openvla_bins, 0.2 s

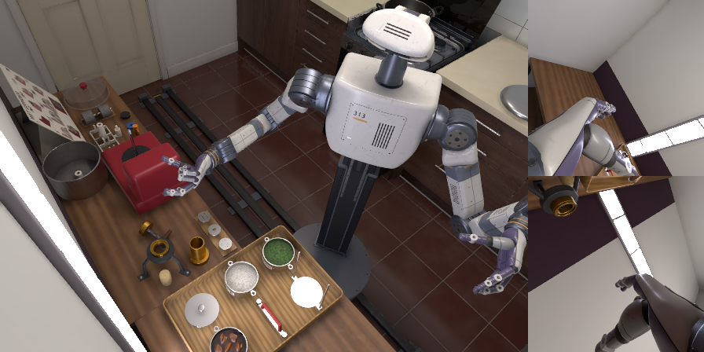R -289 -2 1181, -89 -7 -45, 19 84 -51, 96, tips 15 -12 123, 24 105 124, 6 106 125, -10 40 66, -21 39 60. L 478 196 907, -99 13 1, -11 -89 45, 96, tips 15 12 123, 21 -106 124, 4 -106 125, -13 -107 122, -28 -104 102. Base. Camera 1270, 4 -63 -77

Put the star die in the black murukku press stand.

139 159 181 97 207 68 255 128 128 128 128 128 128 128 128 128 128 128 128 128 128 128 128 128 128 128 128 128 255 128 128 128 128 128 128 128 128 128 128 128 128 128 128 128 128 128 128
